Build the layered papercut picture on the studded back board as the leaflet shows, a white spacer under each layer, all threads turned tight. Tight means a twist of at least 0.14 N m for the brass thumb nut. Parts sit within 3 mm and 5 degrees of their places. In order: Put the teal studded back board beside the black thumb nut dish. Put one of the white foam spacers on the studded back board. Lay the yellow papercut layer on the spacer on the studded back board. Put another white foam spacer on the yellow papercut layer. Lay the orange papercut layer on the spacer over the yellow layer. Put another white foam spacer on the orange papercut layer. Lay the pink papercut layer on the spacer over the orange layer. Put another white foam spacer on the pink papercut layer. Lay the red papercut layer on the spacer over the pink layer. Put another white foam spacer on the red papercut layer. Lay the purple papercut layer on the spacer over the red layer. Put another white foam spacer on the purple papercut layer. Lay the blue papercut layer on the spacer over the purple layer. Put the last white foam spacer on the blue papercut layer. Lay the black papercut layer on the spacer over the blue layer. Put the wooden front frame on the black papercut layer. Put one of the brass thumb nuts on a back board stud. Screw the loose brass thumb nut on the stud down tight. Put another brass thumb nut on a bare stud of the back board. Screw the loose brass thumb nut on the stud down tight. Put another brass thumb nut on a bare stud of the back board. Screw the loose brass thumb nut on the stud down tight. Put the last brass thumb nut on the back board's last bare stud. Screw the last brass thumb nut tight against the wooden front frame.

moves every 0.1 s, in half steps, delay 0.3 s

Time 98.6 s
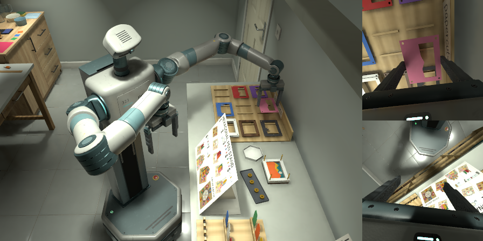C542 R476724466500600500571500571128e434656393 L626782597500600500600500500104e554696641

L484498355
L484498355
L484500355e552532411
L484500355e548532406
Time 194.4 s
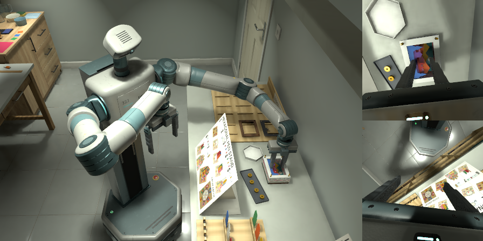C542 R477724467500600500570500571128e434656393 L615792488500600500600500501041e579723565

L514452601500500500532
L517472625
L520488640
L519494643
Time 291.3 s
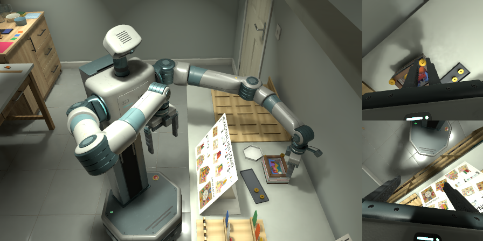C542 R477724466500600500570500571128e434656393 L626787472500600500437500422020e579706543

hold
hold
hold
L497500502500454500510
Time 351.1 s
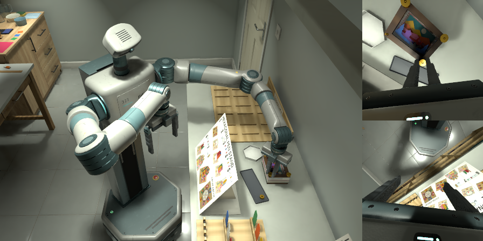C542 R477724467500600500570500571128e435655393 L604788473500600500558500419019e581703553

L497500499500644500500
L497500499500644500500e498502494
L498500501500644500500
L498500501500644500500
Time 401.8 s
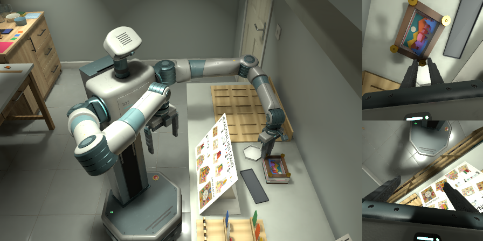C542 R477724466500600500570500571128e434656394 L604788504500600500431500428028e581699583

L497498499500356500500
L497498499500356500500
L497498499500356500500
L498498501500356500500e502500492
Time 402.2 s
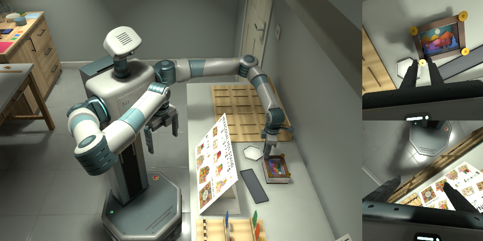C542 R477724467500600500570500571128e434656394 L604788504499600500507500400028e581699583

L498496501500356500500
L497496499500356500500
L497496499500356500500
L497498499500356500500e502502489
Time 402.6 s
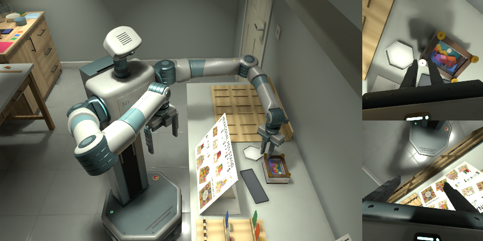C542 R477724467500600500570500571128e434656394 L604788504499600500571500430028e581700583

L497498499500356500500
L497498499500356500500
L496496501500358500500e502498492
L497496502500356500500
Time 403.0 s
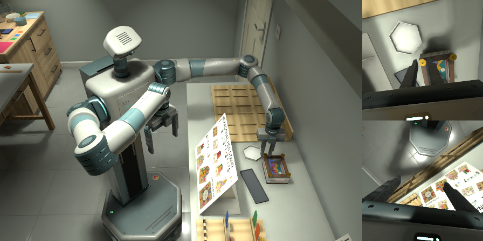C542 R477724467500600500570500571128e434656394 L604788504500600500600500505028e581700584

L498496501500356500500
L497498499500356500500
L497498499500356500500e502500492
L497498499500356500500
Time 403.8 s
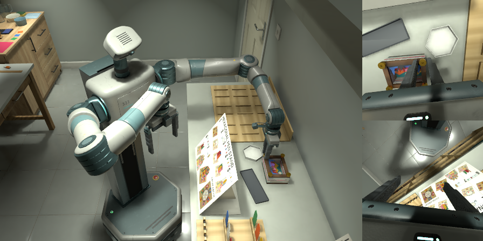C542 R477724467500600500570500571128e434656394 L604788504500600500486500599028e581699583

L498498501499364498500
L497498499499402498500
hold
hold
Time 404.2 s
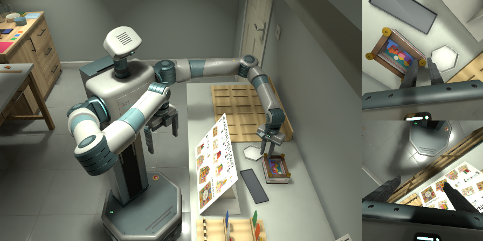C542 R477724467500600500570500571128e434656394 L604788504500600501418499557028e581700583

L497496499
hold
hold
L497498499500546500484
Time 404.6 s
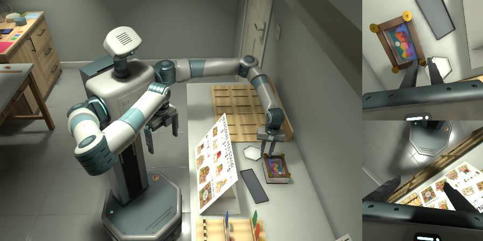C542 R477724467500600500570500571128e434656394 L604788504500600500401500517028e581700583

L497500499500592500500e502496492
L498500501500630500500
L498500501500640500500
L498500501500642500500
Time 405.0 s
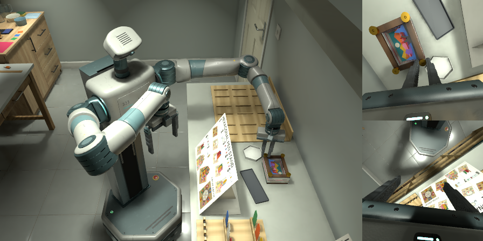C542 R477724467500600500570500571128e434656394 L604788504500600500404500528021e581700583

L498500501500644500500e502498492
L498500501500644500500
L498500501500644500500
L497500499500644500500
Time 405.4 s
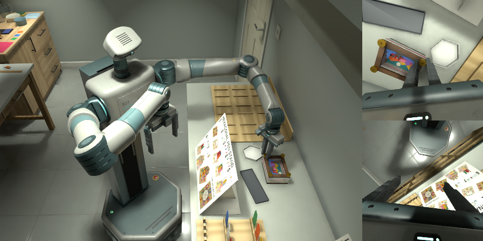C542 R477724467500600500570500571128e434657394 L604788504500600500462500593020e581700583

L497500499500644500500e502500492
L497500499499644498500
L497500499499644498500
L497500499499644498500
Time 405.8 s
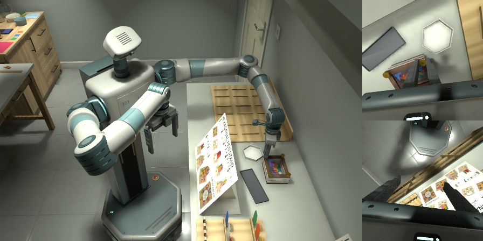C542 R477724467500600500570500571128e434656394 L604788504499600500533500594020e581700583

L497500499500644500500e502498492
L497500499500644500500
L497500499500644500500
L497500499500644500500
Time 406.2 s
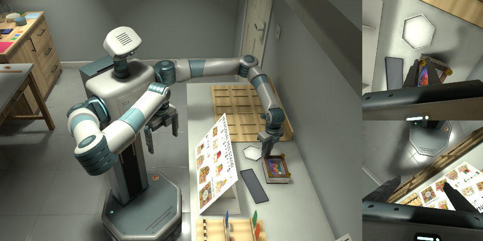C542 R477724467500600500570500571128e434657394 L604788504500600500592500539020e581700583

L497500499499644498500e502502492
L497500499499644498500
L497500499499644498500
L497500499500644500500e501500494
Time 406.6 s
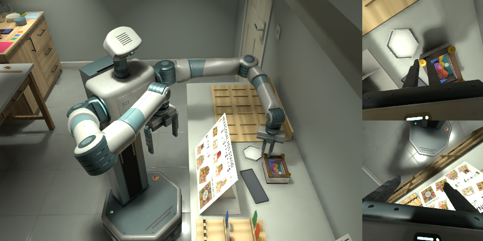C542 R477724467500600500570500571128e434657394 L604788504499600500591501459020e581700583

L497500499500644500500
L497500499500644500500
L496500501500644500500e501500494
L496500501500644500500
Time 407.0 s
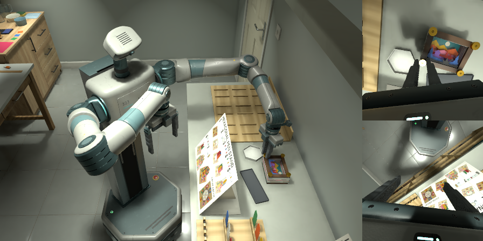C542 R476724467500600500570500571128e434657394 L604788504500600500521500402020e581699583

L496500501500644500500
L496500501500644500500e501500494
L496500501500638500500
L496500501500598500500
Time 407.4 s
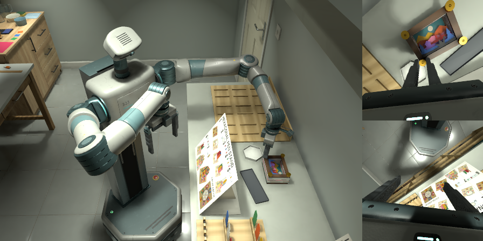C542 R477724467500600500570500571128e434657394 L604788504500600500451500413020e581699583

L496500501500554500500
hold
hold
hold
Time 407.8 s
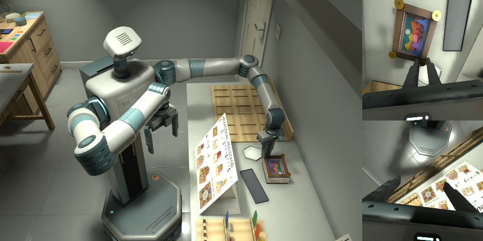C542 R477724467500600500570500571128e434657394 L604788504500600500405500468020e581699583

hold
L496500501500452500510
L496500501500406500508
L498498501500368500500e501500494
L498494501500358500500
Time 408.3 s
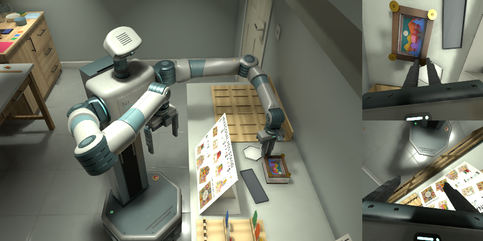C542 R477724467500600500570500571128e434657394 L604788504500600500405500469020e581699583

L498494501500356500500
L497494499500356500500
L497496499500356500500e501500494
L497496499500354500500
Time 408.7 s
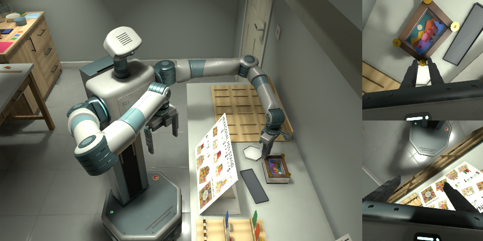C542 R477724467500600500570500571128e434657394 L604788504500600500448500415028e581700583

L497498499500354500500
L496498501500354500500e501500494
L496498501502356499500
L497496499502356499500
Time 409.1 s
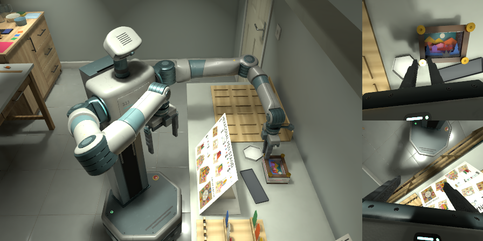C542 R477724467500600500570500571128e434657394 L604788504499600500528500404028e581700583

L497496499500356500500e502500492
L498498501500354500500
L498498501500354500500
L498498501500354500500e501500494
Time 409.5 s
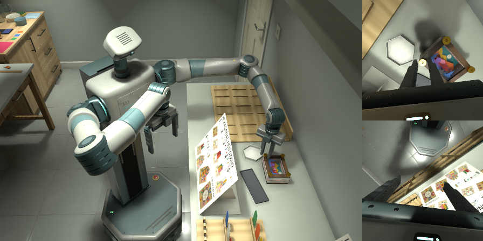C542 R477724467500600500570500571128e434656394 L604788504500600500590500456028e581700583

L497498499500356500500
L497496499500356500500
L496496501500356500500e501500494
L496496501500354500500
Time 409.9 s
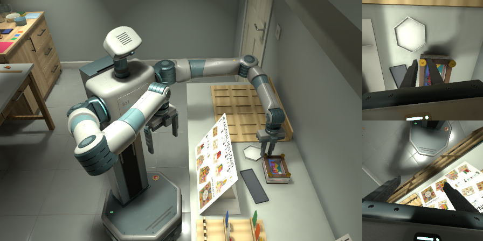C542 R477724467500600500570500571128e434656394 L604788504500600500596500528028e581700583

L497498499500354500500
L497498499500354500500e502500492
L498498501500356500500
L498496501500356500500
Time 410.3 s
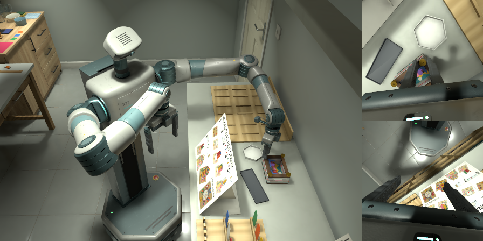C542 R477724467500600500570500571128e434657394 L604788504500600500544500590028e581699583

L497496499500356500500e501498494
L497498499500354500500
L497498499500354500500
L496498501500362500500
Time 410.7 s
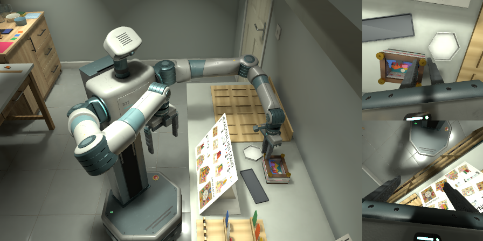C542 R477724467500600500570500571128e434657394 L604788504500600500453500589028e581700583

L497498502500402500500
hold
L497496499499482498500
L497496499
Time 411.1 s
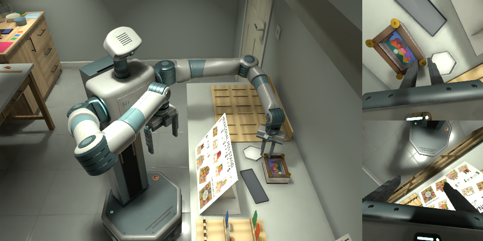C542 R477724467500600500570500571128e433657394 L604788504499600500404499527028e581700583

hold
hold
L497498499500546500484e502494489
L497500499500592500500
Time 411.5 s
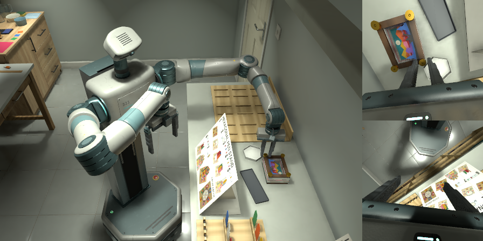C542 R477724467500600500570500571128e433657394 L604788504500600500401500512028e581700584

L497500499500630500500
L497500499500642500500
L497500499500646500500e502500492
L497500499500646500500
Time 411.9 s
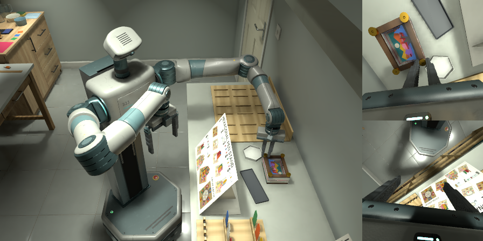C542 R477724467500600500570500571128e434657394 L604788504500600500409500541019e581700583

L497500499500646500490
L497500499500644500500
L497500499500644500500e501498494
L497500499500644500500
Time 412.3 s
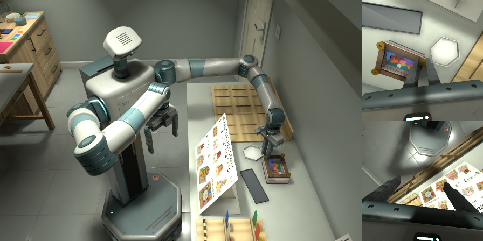C542 R476724467500600500570500571128e434657394 L604788504500600500469500595019e581700583

L497500499500646500500
L497500499500646500500
L497500499499646498500e501500497
L497500499499640498500
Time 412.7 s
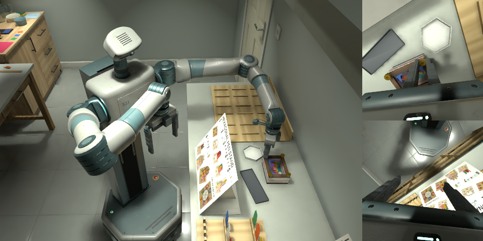C542 R477724467500600500570500571128e433657394 L604788504499600500540500592019e581700583

L498500501500614500500
L498500501500584500500
L498500501500560500500
L498500501500552500500
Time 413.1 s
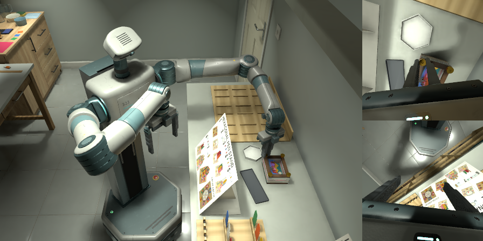C542 R477724467500600500570500571128e434657394 L604788504500600500597500523019e581700583

L497500499500548500500
L497500499500554500500e501496494
L497500499500578500500
L497500499500608500500
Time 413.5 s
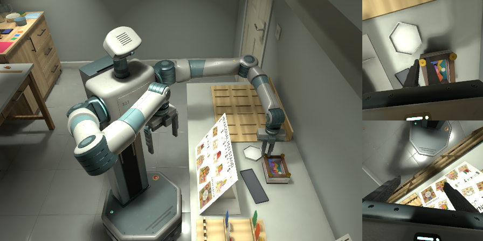C542 R476724467500600500570500571128e434657394 L604788504500600500599500489019e581700583

L498500501500632500500
L498500501500642500500e501498494
L498500501500644500500
L498500501500640500500
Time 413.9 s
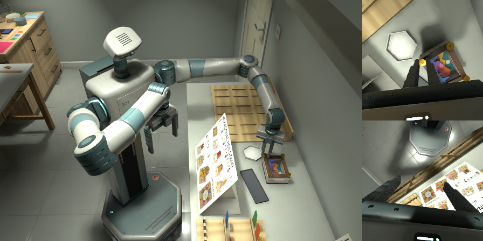C542 R476724467500600500570500571128e434657394 L604788504500600500586500450019e581700583

L498500501500614500500
L497500499500584500500
L497500499500560500500
L497500499500552500500
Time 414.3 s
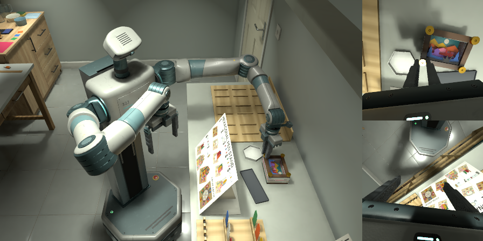C542 R476724467500600500570500571128e434657394 L604788504500600500513500401019e581700583

L497500499500548500500e501496494
L498500501500554500500
L498500501500578500500
L498500501500608500500
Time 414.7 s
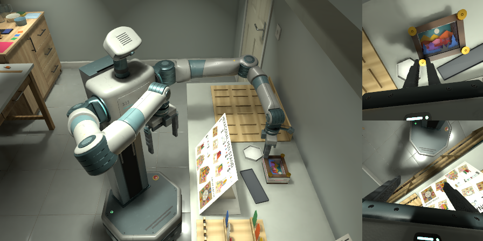C542 R477724467500600500570500571128e434657394 L604788504500600500479500402019e581700583

L497500499500632500500e501500494
L497500499500634500500
L497500499500598500500
L497500499500554500500
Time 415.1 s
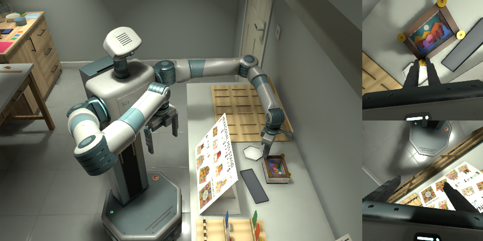C542 R476724467500600500570500571128e433657394 L604788504500600500434500425019e581700583

hold
hold
hold
hold
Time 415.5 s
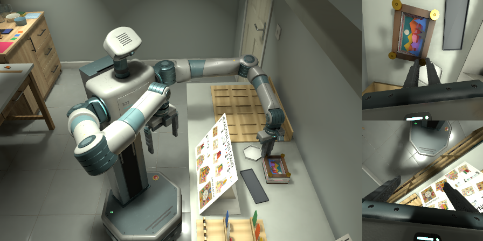C542 R477724467500600500570500571128e434657394 L604788504500600500405500468019e581700583

L497498499500500500500
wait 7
L497498499500456500510
L497498499500412500500
L498498501500374500500e501502494
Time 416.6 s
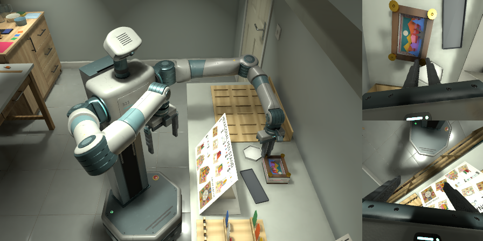C542 R477724467500600500570500571128e433657394 L604788504500600500405500470019e581700583

L498498501500360500500
L498496501500354500500
L496496501500352500500e501500494
L496498501500352500500
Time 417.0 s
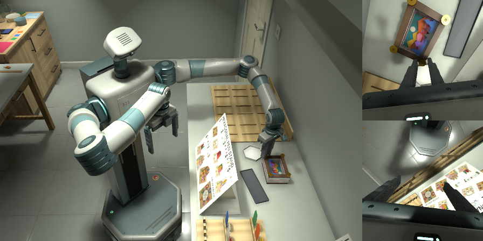C542 R477724466500600500570500571128e433657394 L604788504500600500429500429029e581700583

L497498499499352498500
L497498499500352500500e501500494
L497498499500352500500
L497496499500352500500
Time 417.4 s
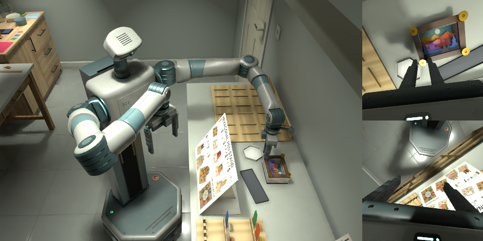C542 R477724467500600500570500571128e433657394 L604788504499600500496500400029e581700583

L497496499500352500500e502500492
L498496501500352500500
L498498501500352500500
L497498502500352500500e501500494
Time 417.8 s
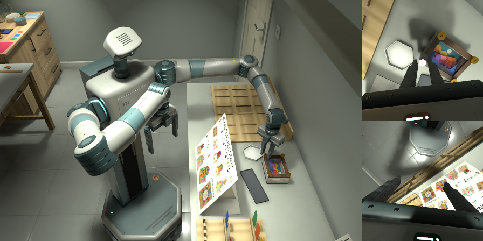C542 R477724467500600500570500571128e433657394 L604788504500600500579500439029e581700583

L496498501500352500500
L497496499500352500500
L497498499500352500500e502500492
L497498499501352502500
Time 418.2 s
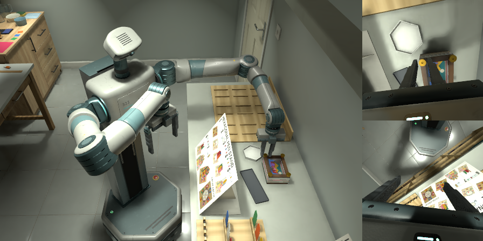C542 R477724467500600500570500571128e433657394 L604788504500600500600500509029e581700584

L497498499500352500500
L497496499500352500500e501498494
L497498502500352500500
L498496501500350500500
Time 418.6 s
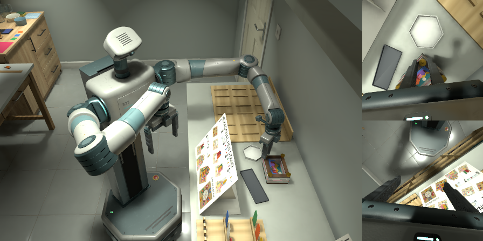C542 R477724467500600500570500571128e433657394 L604788504500600500549500587029e581700583

L498498501500350500500e501500494
L497496499500352500500
L497498499500352500500
L497496499500352500500e501498494
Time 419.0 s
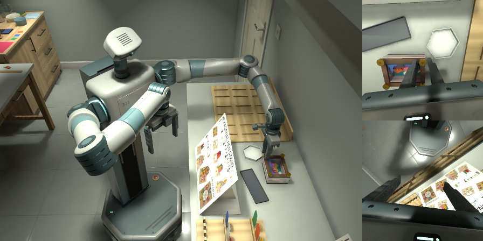C542 R477724467500600500570500571128e433657394 L604788504500600500477500597029e581700583

L496498501500354500500
L496496501499390498500
L496498501499436498500
hold
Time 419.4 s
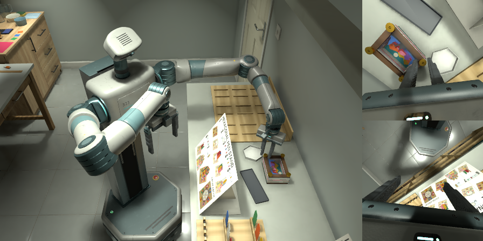C542 R477724467500600500570500571128e433657394 L604788504499600500411499546029e581700583

hold
hold
hold
L497496499500502500471
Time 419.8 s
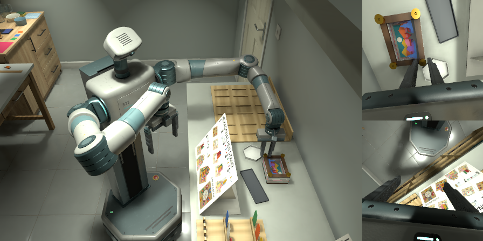C542 R477724467500600500570500571128e433657394 L604788504500600500400500499029e581700583

hold
L497496499500500500500
hold
L497500499
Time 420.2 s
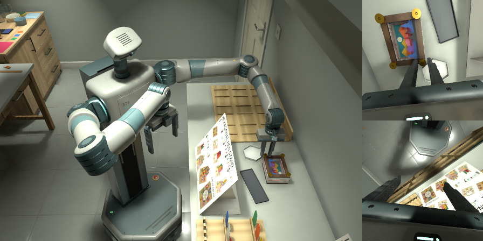C542 R477724467500600500570500571128e433657394 L604788504500600500400500499021e581700583

L497506499
L497510499500516500500
L497510499500558500500
L498510501500600500500e502504489
L498510501500626500500
